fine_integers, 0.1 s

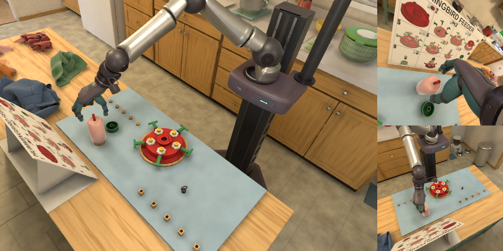R 643 -361 164, 0 0 -100, 87 -50 0, 72, tips 15 3 125, 23 90 125, 6 90 125, -10 40 66, -21 39 59. Base. Camera 987 322 843, -58 -41 -71, -64 76 9
64298,-36112,16386,-27161,-15721,24,7178,1496,343,12480,2339,9038,12549,634,9004,12531,-989,4009,6577,-2078,3892,5918,0,0,0

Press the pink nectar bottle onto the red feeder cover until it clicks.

64303,-36110,15874,-27224,-15747,1,7209,1510,321,12483,2345,9030,12539,633,9062,12531,-1026,4010,6643,-2040,3886,5912,-1,2,0
